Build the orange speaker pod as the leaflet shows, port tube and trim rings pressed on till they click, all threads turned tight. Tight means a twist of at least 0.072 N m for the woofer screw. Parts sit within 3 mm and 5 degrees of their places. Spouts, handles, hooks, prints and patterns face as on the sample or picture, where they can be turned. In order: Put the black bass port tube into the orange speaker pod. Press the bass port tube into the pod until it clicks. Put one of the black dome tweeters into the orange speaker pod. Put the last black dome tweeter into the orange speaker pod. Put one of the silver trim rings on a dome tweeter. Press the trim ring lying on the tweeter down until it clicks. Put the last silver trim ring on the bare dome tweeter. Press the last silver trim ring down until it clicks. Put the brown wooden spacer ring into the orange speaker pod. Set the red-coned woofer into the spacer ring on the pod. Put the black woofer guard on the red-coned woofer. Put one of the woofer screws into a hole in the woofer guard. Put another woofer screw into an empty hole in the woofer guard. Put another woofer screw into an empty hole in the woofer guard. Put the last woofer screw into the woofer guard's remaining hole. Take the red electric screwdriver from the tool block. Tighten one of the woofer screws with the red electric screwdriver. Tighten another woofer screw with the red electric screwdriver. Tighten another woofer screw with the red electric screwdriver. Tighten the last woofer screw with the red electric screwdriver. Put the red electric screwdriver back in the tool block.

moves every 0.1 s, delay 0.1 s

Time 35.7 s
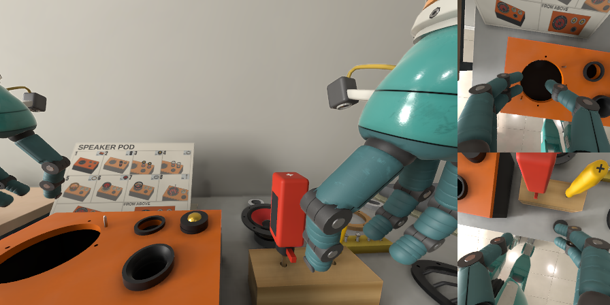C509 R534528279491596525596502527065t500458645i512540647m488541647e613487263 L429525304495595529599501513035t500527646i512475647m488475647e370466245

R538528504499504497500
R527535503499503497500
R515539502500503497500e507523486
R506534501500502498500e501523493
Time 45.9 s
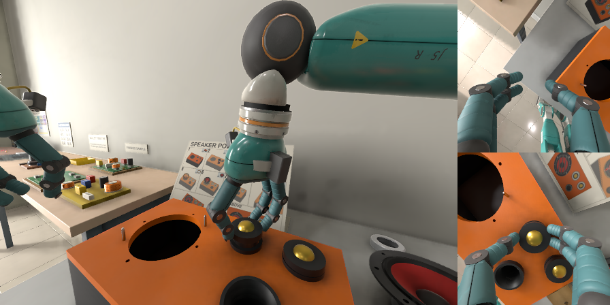C509 R507538304492597521586497550043t500470645i512528647m488531647e585486276 L425522303495595529599501513035t500527646i512475647m488475647e366463244

R500505500
R501505500
R501505500
R500505500
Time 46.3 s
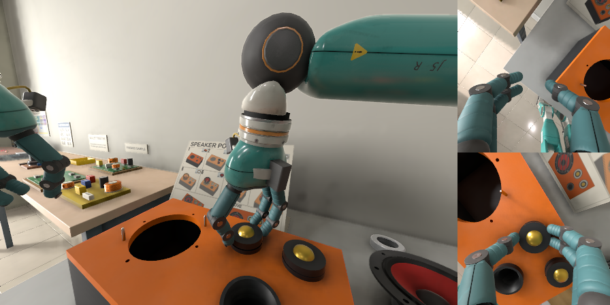C509 R507540304491597521586497550043t500470645i512528647m488530647e585487276 L425522303495595529599501513035t500527646i512475647m488475647e366463244

R500505500
R500500500
hold
hold
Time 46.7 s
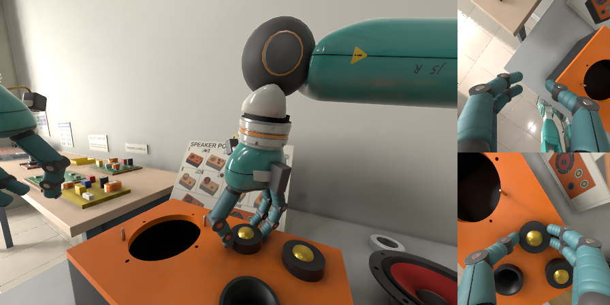C509 R507540304491597521586497550043t500470645i512528647m488530647e585487276 L425523303495595529599501513035t500527646i512475647m488475647e366463245

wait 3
Rt500514496i500490498m500488497
Rt500506499i500496499m500495499
Rt500499500i500501500m500501500
Rt500498500i500502500m500502500
Rt500497500i500503500m500503500
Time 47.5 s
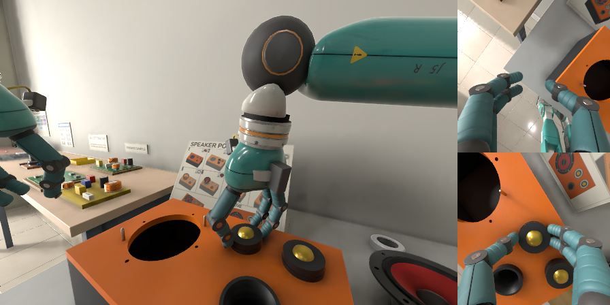C509 R507540304491597521586497550045t500468645i512530647m488532647e585487276 L425522303495595529599501513035t500527646i512475647m488475647e366463245

Rt500496500i500504500m500504500
Rt500492500i500509500m500507500
Rt500494500
Ri500505500m500504500
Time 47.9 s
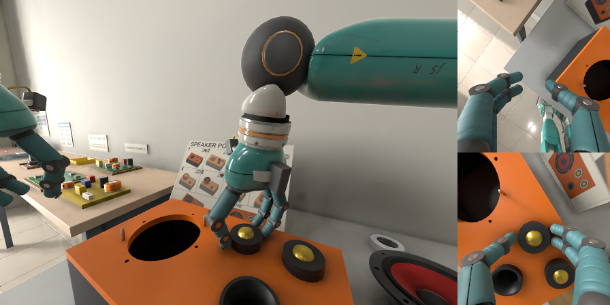C509 R507540304492597521586497550056t500462645i512535647m488537647e585487276 L425522303495595529599501513035t500527646i512475647m488475647e366463244

Ri500502500
R500499500
R500492500
R501483500t500497500i500503500m500502500
R509476502501502500500t500493500i500508500m500507500
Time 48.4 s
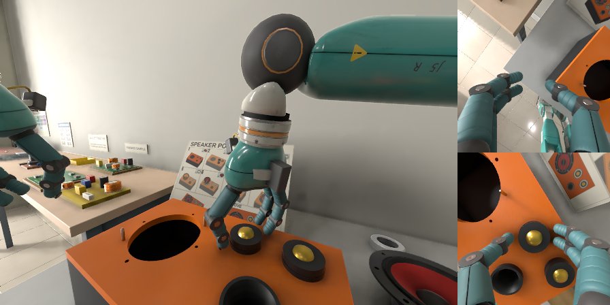C509 R507539304492597521586497550061t500460645i512539647m488539647e585487276 L425522303495595529599501513035t500527646i512475647m488475647e366463244

R519473505502505500500i500507500
R532483508502508501500
R542499512502510501500
R547510513503511501500
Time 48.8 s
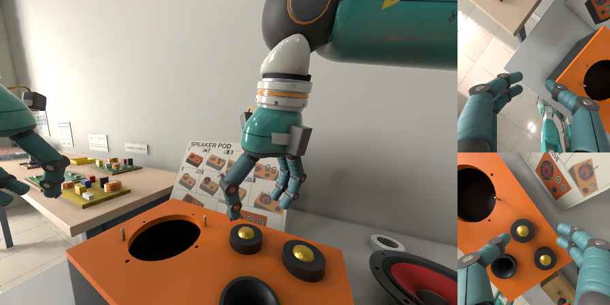C509 R515529306493597524590496544074t500454645i512545647m488545647e592481274 L425522303495595529599501513035t500527646i512475647m488475647e366463244

R548512514503511501500
R547513514503510501500
R547513514503510500500
R547513513503511500500
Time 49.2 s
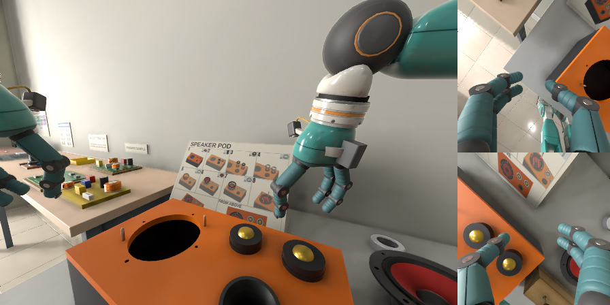C509 R536534312495596529596496529075t500454645i512546647m488546647e607483265 L425522303495595529599501513035t500527646i512475647m488475647e366463244

R547512514502511501500
R547512514501511501500
R547513514501511500500
R547513514501511500500
